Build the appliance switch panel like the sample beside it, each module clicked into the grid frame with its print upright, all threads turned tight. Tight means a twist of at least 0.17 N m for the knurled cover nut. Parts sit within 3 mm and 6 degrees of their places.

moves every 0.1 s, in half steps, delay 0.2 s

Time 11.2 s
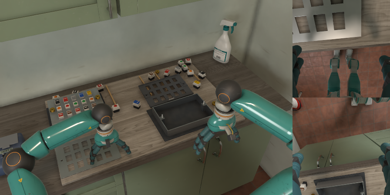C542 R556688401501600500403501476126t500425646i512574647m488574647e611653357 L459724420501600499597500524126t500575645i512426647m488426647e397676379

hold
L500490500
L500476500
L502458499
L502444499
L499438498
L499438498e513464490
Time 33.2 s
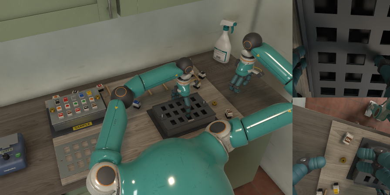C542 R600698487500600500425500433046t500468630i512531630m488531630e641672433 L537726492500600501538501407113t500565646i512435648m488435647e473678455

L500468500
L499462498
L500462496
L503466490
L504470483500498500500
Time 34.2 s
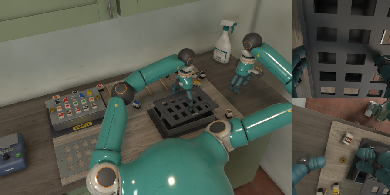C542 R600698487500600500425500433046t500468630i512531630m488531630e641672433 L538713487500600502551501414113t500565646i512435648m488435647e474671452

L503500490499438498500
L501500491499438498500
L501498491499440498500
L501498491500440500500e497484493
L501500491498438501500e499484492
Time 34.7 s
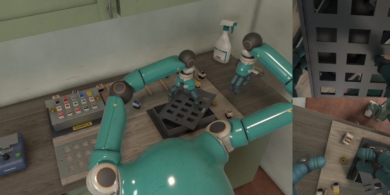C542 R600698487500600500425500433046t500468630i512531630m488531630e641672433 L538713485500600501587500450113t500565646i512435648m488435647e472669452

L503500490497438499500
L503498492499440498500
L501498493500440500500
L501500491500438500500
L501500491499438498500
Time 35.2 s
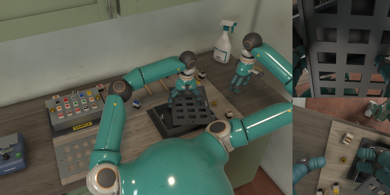C542 R600698487500600500425500433046t500468630i512531630m488531630e641672433 L539713482500600500599500511113t500565646i512435648m488435647e472665450

L501500491499440498500
L501500491500440500500
L501498493500438500500
L501500493500438500500
L501500493500440500500
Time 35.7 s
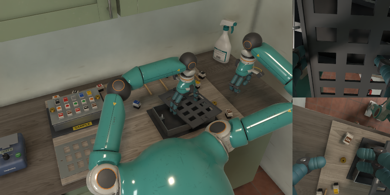C542 R600698487500600500425500433046t500468630i512531630m488531630e641672433 L539713480501600500577500564113t500565646i512435648m488435647e471662449

L501500491497440499500
L501502491497438499500
L501502491500438500500e502480488
L503502490501440502500
R500500500 L503504490500440500500e499494496
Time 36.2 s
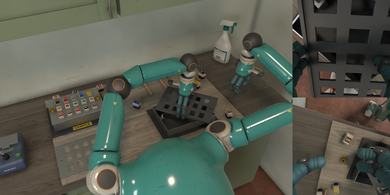C542 R600698487500600500425500433046t500468630i512531630m488531630e641672433 L539714477501600499528501596113t500565646i512435648m488435647e471658447

L501506493500440500500e497504503
L499508496500440500500
L500510496498444501500
L501506497500464500500
hold
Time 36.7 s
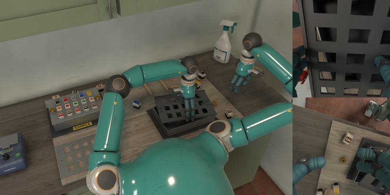C542 R600698487500600500425500433046t500468630i512531630m488531630e641672433 L540715476501600499477501597113t500565646i512435648m488435647e471657446

hold
hold
L503504512500500500500
L506510521500498500500
L508512525
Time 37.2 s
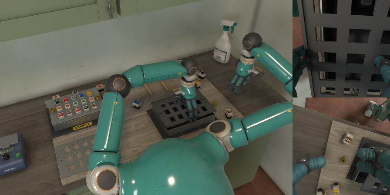C542 R600698487500600500425500433046t500468630i512531630m488531630e641671433 L540716476501600499462501593113t500565646i512435648m488435647e472657446

L506510521500498500500
L504506511
hold
L500498500502500499500
hold
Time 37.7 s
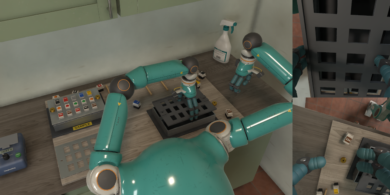C542 R600698487500600500425500433046t500468630i512531630m488531630e641672433 L541719480501600499461502592113t500565646i512435648m488435647e475660447

hold
L503500501
L503502501
L503504501
L500506500
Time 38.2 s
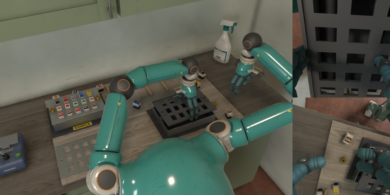C542 R600698487500600500425500433046t500468630i512531630m488531630e641672433 L542719481501600499461501592113t500565646i512435648m488435647e474660447

L500508500
L500508500
L500512500
L500514500
hold
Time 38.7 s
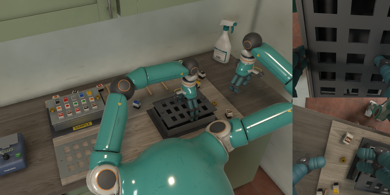C542 R600698487500600500425500433046t500468630i512531630m488531630e641671433 L542721481501600499461501592113t500565646i512436648m488435647e475661447

L500512500498502501500
hold
hold
L497506499
L495502498497500499500
L497502497
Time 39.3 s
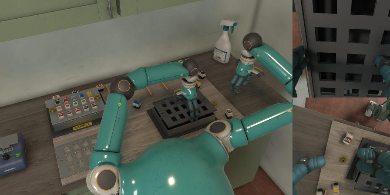C542 R600698487500600500425500433046t500468630i512531630m488531630e641672433 L542721481501600500461500592113t500565646i512435647m488436647e474661447

L500502496
L506498498
hold
L504498500
L507498501
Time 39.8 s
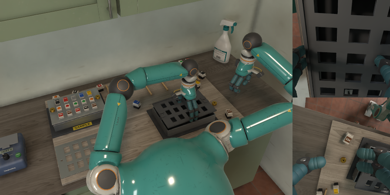C542 R600698487500600500425500433046t500468630i512531630m488531630e640672433 L542721480501600499461502592113t500565646i512436648m488436647e474661448

L505498502
L506498504
L504498505500500500500
L502498506
hold
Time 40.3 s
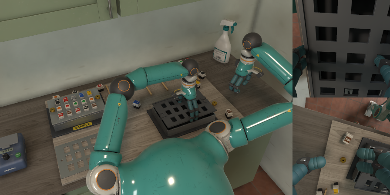C542 R600698487500600500425500433046t500468630i512531630m488531630e640672433 L542721481501600498461502592112t500565646i512436647m488436647e475662448

L500498504
R501500502
L499498503
L498498501i500528503
L499498498
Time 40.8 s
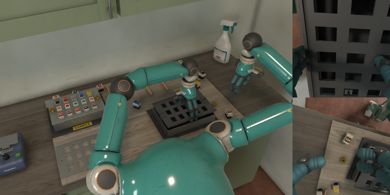C542 R600698487500600500425500433046t500468630i512531630m488531630e641671433 L541721481501600498461502592113t500565646i512435647m488435647e474661448

L502500499
L503504501
L503506501
L503508501
hold
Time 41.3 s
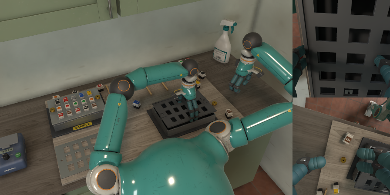C542 R600698487500600500425500433046t500468630i512531630m488531630e640671433 L542722481501600498461502592113t500565646i512435647m488435647e474662448

hold
hold
L503508501
L503516501501500502500
L503518501
L503514501t500473502i500521503m500521503
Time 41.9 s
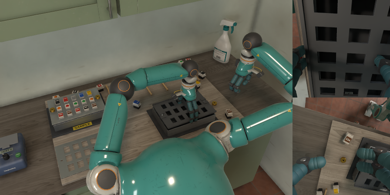C542 R600698487500600500425500433046t500468630i512531630m488531630e640671433 L542724481501600498461502592113t500565646i512435647m488435647e475662448

L503510501t500491502i500507502m500507502
Lt500501500i500499500m500499500
Lt500502500i500498500m500498500
Lt500503500i500497500m500497500
Lt500503500i500496500m500496500
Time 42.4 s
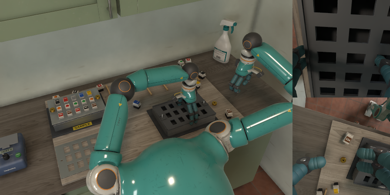C542 R600698487500600500425500433046t500468630i512531630m488531630e640671433 L542726481500600499461501592115t500567646i512434647m488434647e475663449

Lt500508500i500495500m500494500
Lt500506500i500496500
Li500497500
hold
hold
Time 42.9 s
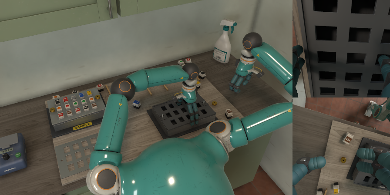C542 R600698487500600500425500433046t500468630i512531630m488531630e641671433 L542727481500600499461501592126t500575646i512428647m488427647e475663449

hold
L500496500
L500484500
L500472500
L500464500
L500458500
L500446500
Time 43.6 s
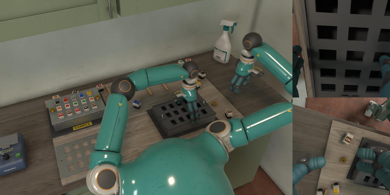C542 R600698487500600500425500433046t500468630i512531630m488531630e640671433 L542722481500600499461501592126t500576646i512426647m488426647e475661448

L499438498
L499444498
L500462500
L500480500
L500494500
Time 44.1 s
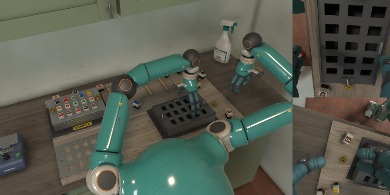C542 R600698487500600500425500433046t500468630i512531630m488531630e640671433 L542708481500600499461501592126t500576646i512426647m488426647e477657444

hold
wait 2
Rt500495506i500505506m500505506
Rt500486513i500519514m500518514
Rt500467516i500533516m500533516
Rt500466511i500536510m500536510
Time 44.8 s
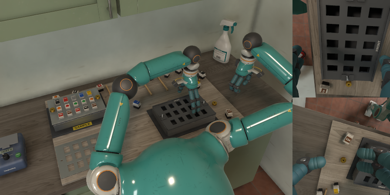C542 R600698487500600500425500433048t500467631i512532632m488532632e640671433 L542707481500600499461501592126t500576646i512426647m488426647e478656444

Ri500524503m500524503
Rt500486498i500511499m500511499
Rt500494498
hold
R497500499m500501500 L497500499
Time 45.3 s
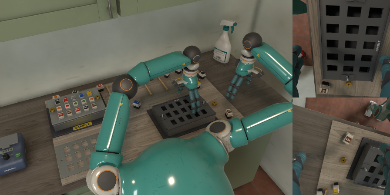C542 R600698487500600500425500433126t500427646i512573647m488573647e640671433 L542707481500600499461501592126t500576646i512426647m488426647e478656444

R481502501500498500500t500499500 L481498495
R465502503 L467498492
R471502503e500508526 L474498493
Re504516520
Re504516516
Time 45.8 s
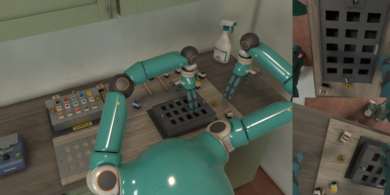C542 R595698488500600500426500433126t500425645i512574646m488574647e640672437 L537706479500600499461501592126t500576646i512426647m488426647e472655444

R494500500500498500500t500506500i500494500m500495500 L493498499
R457502505500492500500t500513500i500487500m500488500e491496532 L457496489
R419506509500486500500t500512500i500488500m500488500e479486556 L423494479
R400508510500480500500t500510500i500489500m500489500e470496585 L405494473
R404508508500480500500t500507500i500488500m500489500 L410494474500502500500
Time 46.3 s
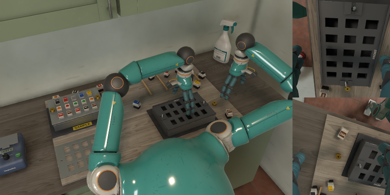C542 R591699488500600500428500431120t500431646i512567647m488568647e640673442 L533706478500600499461501592126t500576646i512426647m488426647e467654444

R438508506499486503500t500506500i500488500m500489500 L439498483
R469504504499492503500t500505500i500488500m500489500 L471498492
R481500501500496500500t500506500i500488500m500489500 L484498493
R481500501500496500500t500507500i500488500m500489500e486506523 L484498493
R479500502500494500500t500508500i500488500m500489500e489498515 L481500497
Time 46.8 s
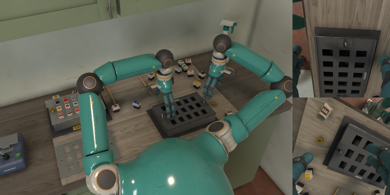C542 R571700490500600500439500421087t500444646i512548647m488550647e631678466 L514705473501600499462501592126t500576646i512426647m488426647e446651441

R480500499t500509500i500488500m500488500e488496513 L481500497
R481502501500496500500t500509500i500488500m500488500 L483500494
R482502503500496500500t500509500i500488500m500488500 L483498494500502500500
R482502503500496500500t500509500i500495500m500489500 L483498494
R481502501500494500500t500512500i500495500m500494500 L481498497
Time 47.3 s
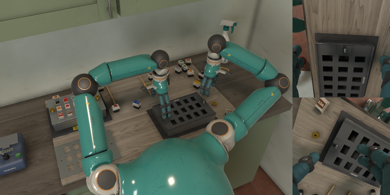C542 R566701490500600500442500419058t500456646i512530647m488533647e628678471 L509705471500600499462501592126t500576646i512426647m488426647e441651439

R475502502500494500500t500512500m500496500 L476498494e480494489
R446504505500486500500t500512500 L448496484
R412506507500476500500t500508498i500492498m500492498 L417494475500502500500
R394506510500472500500t500503500i500499500m500499500 L399494474
R393508508500472500500t500502500i500501500 L398494472500502500500
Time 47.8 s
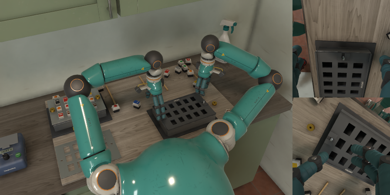C542 R556702491500600500450500413034t500473646i512524647m488524647e618678482 L500704468500600499463501593126t500576646i512426647m488426647e430650434

R397508507500472500500 L400494471501504502500
R398508509500470500500t500501500 L403494472e425512442
R398508509501470502500m500501500 L402492470e430514438
R398508509501470502500e406496529 L402494470498502501500e433520434
R398510509500470500500e411480514 L402494470498504501500e438522432
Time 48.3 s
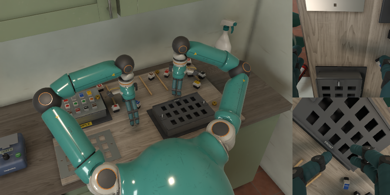C542 R527703493500600500476500403030t500476646i512523646m488523647e590679498 L472702460500600500465500594126t500576646i512426647m488426647e407654419

R395508508500470500500e417466503 L400492471
R395506508503470501500e423454492 L400492471501502502500
R398508509503470501500e423454486 L403494472
R398508509501472502500e416466484 L403494472500502500500
R396508509501472502500e411476482 L403494472500502500500
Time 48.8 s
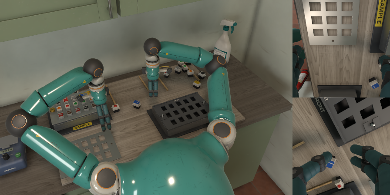C542 R498706495501600500504500400031t500476645i512523646m488524647e566670499 L445700452500600500467500595126t500576646i512426647m488426647e392661399

R396508509501474502500e407482477 L407494473
R398506509501474502500 L419494476
R398510509501476502500 L439496482499502503500
R404516508501478502500 L459496489
R427538506501480502500 L479500496
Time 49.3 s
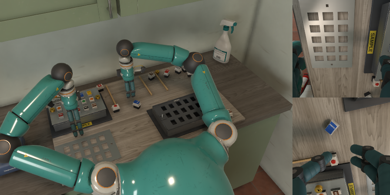C542 R470708498501600500530499404031t500476645i512523646m488524647e539667492 L420699445501600500469500595126t500576646i512426647m488426647e386668384

R454558503501482502500 L495500498500500500500
R478558504501488502500
R494542502500492500500
R500522500 L501500502
hold
